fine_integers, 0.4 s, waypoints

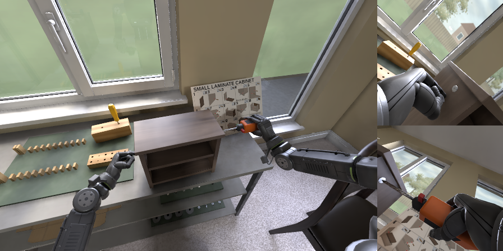R 573 -389 955, 88 34 -33, 33 5 94, 24, tips 11 16 105, 17 60 107, 3 46 101, -11 45 97, -24 59 92. L 537 74 930, 23 -97 0, -97 -23 0, 0, tips 18 -37 68, 14 -40 105, 5 -36 62, -8 -34 56, -19 -32 50. Base. Head -14 42. Camera 135 -22 1406, 72 -18 -67, -24 -97 0
57296,-38850,95520,12827,17264,12948,2387,1100,1642,10542,1716,6021,10747,256,4557,10056,-1072,4544,9690,-2357,5938,9247,53743,7394,93042,13781,-10882,13855,0,1779,-3722,6763,1444,-4010,10455,496,-3631,6230,-836,-3361,5567,-1856,-3224,5000,0,0,0,-2432,7330

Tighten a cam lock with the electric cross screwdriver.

57271,-40066,95625,12880,17274,12890,878,946,3817,10237,1705,4517,10452,468,3436,9398,-901,3554,9171,-2192,5736,9238,53749,7692,93073,13781,-10888,13852,0,1811,-3698,6792,1397,-4016,10452,495,-3631,6220,-845,-3325,5601,-1850,-3227,4992,-8,-21,-2,-2420,7330
